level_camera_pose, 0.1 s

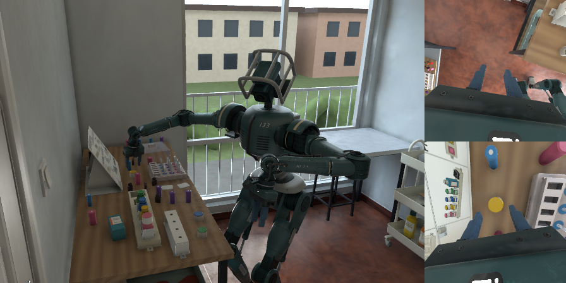R -450 774 1871, -13 97 19, 83 0 56, 59. L 167 656 1080, -16 97 -21, -39 13 91, 40. Base. Camera 853, 0 32 95, 100 -1 0
R388694718487597519583500556059 L542664520484597479461513591040 B500500500

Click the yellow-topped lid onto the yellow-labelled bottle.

hold
